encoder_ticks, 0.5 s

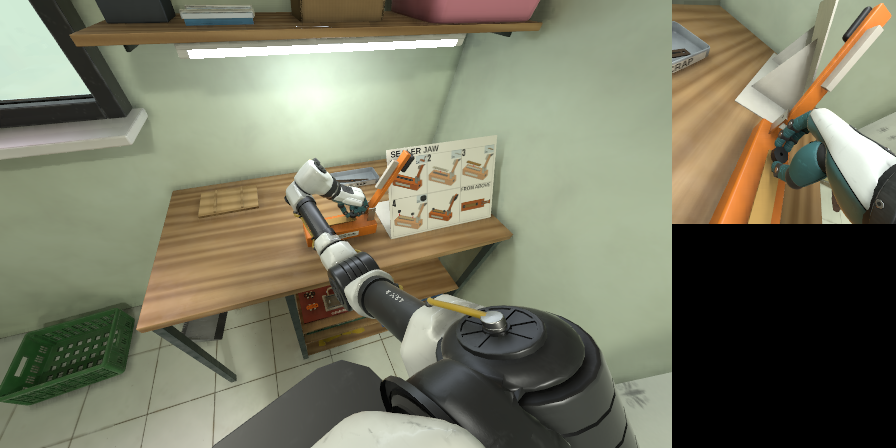R joints 43 8 57 -39 -107 96, 519 -430 886, -5 -14 -99, -36 -92 15, 19, tips 14 29 124, 24 63 125, 7 64 125, -10 41 57, -22 41 51. Torso joints 348. Base. Head -34 45. Camera 77 -49 1449, 56 -39 -73, -56 -83 2
2536,2142,2692,1599,831,3146,19,14,29,124,24,63,125,7,64,125,-10,41,57,-22,41,51,348,0,0,2048,1660,2561

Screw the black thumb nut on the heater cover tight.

2631,2144,2524,1635,778,3310,4,17,46,119,22,55,123,6,57,122,-10,43,56,-21,41,51,348,0,0,2048,1662,2562
